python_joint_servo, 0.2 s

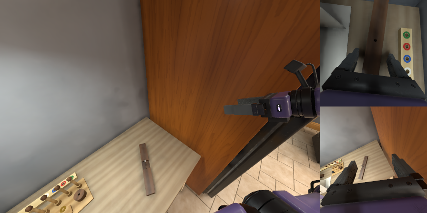R joints -26 65 -89 137 74 114 -17, 323 -361 1337, 76 31 -57, 28 -95 -15, 94. L joints 140 65 -35 89 -95 -40 -30, 217 740 849, -22 53 -82, 93 38 0, 76. Torso joints 837. Base. Camera 132 -27 1565, 74 -24 -63, -31 -95 0
right.servo_j([-0.456, 1.126, -1.556, 2.390, 1.287, 1.998, -0.291])
right.gripper.move(0.094)
left.servo_j([2.444, 1.140, -0.615, 1.555, -1.661, -0.700, -0.531])
left.gripper.move(0.076)
torso.move(0.837)
base.move(0.000, 0.000, 0.000)

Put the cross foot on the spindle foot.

right.servo_j([-0.456, 1.127, -1.556, 2.390, 1.288, 1.997, -0.289])
left.servo_j([2.404, 1.190, -0.561, 1.514, -1.682, -0.717, -0.535])
